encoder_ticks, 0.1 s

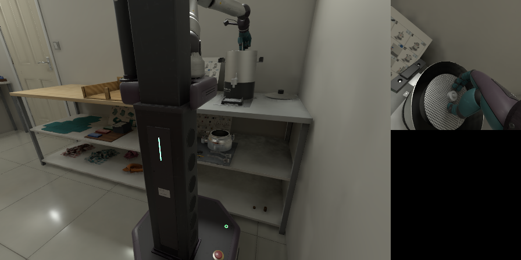R joints -17 46 -56 69 61 53 -44, 707 -104 1067, 0 -2 -100, 100 1 0, 38, tips 15 20 124, 24 73 125, 6 74 125, -10 40 63, -21 39 58. Torso joints 663. Base. Camera -594 -298 1044, 86 35 -37, 37 -93 -2
1851,2575,1415,2828,2741,2646,1548,38,15,20,124,24,73,125,6,74,125,-10,40,63,-21,39,58,663,0,0,2048

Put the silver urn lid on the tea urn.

1854,2561,1403,2800,2719,2678,1576,38,15,20,125,24,73,125,6,74,125,-10,40,65,-21,39,59,664,0,0,2048
